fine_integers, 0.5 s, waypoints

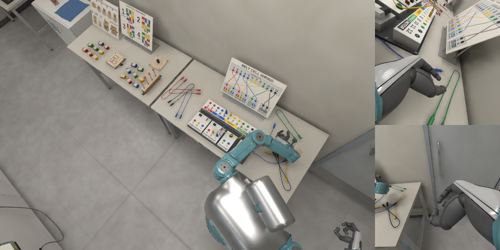R 380 -321 1059, 6 71 -70, 100 -8 0, 9, tips 17 30 106, 18 64 108, 6 44 74. L 626 230 894, 88 33 -33, 45 -78 43, 9, tips 15 -30 125, 15 -64 126, 6 -44 75. Base. Camera -99 71 2387, 13 39 -91, 80 -58 -13
37960,-32140,105858,-18360,-16985,-7673,907,1741,2983,10642,1762,6413,10768,633,4366,7445,62611,22958,89364,22972,10106,17746,928,1513,-2965,12451,1537,-6418,12588,579,-4369,7454,0,0,0

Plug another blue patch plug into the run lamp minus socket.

37973,-32110,105867,-18356,-16984,-7676,892,1737,3019,10596,1756,6377,10714,551,4382,7419,58570,28715,85608,27624,7011,18677,911,1467,-2958,12412,1521,-6429,12589,555,-4352,7435,5,4,0
